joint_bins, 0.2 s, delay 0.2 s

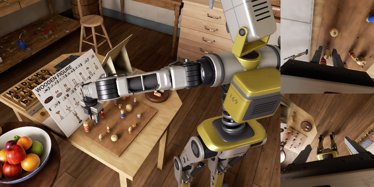R joints 151 18 -121 79 -34 98 -131, 392 -94 546, 0 0 -100, 0 -100 0, 110. L joints 57 89 -96 78 -81 52 -61, 286 593 51, 0 0 -100, -74 -67 0, 33. Torso joints 456. Base. Camera -551 577 983, 70 -20 -68, -27 -96 0

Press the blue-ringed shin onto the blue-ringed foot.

128 128 128 128 128 128 128 255 128 128 128 128 128 128 130 0 128 128 128 128
